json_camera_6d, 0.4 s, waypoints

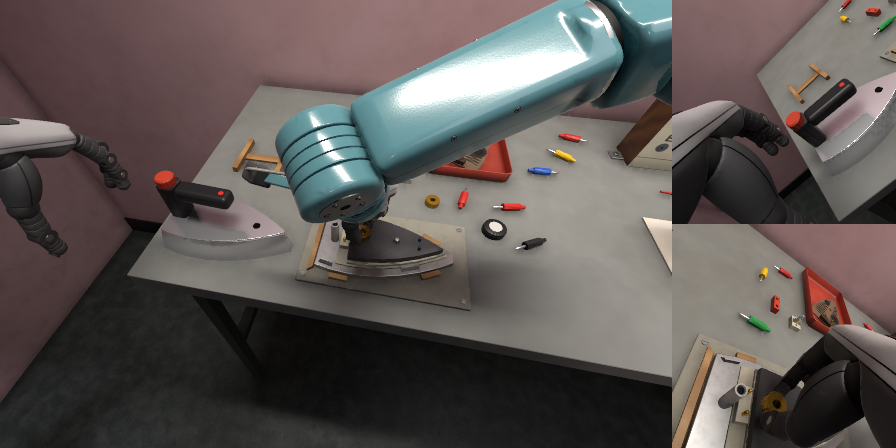R 38 8 451, -2 63 77, 57 -63 53, 8, tips 14 30 124, 15 62 125, 7 44 63. L -279 -17 356, 0 63 77, -19 76 -62, 84, tips 15 3 124, 24 -96 125, 7 -97 125. Base. Camera 1202, 0 -63 -77
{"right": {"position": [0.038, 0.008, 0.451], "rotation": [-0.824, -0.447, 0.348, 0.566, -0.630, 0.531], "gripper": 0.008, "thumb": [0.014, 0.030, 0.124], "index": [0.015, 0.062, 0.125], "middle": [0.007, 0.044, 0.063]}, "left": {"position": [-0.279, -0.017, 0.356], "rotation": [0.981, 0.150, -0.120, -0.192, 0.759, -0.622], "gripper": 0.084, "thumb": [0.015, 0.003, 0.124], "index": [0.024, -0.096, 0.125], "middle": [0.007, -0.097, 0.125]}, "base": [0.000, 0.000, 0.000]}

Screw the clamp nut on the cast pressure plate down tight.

{"right": {"position": [0.039, 0.008, 0.450], "rotation": [-0.227, -0.757, 0.613, 0.974, -0.174, 0.146], "gripper": 0.000, "thumb": [0.017, 0.045, 0.120], "index": [0.018, 0.047, 0.120], "middle": [0.006, 0.044, 0.064]}, "left": {"position": [-0.278, -0.017, 0.355], "rotation": [0.981, 0.150, -0.120, -0.193, 0.760, -0.621], "gripper": 0.084, "thumb": [0.015, 0.003, 0.124], "index": [0.024, -0.096, 0.125], "middle": [0.007, -0.097, 0.125]}, "base": [0.000, 0.000, 0.000]}
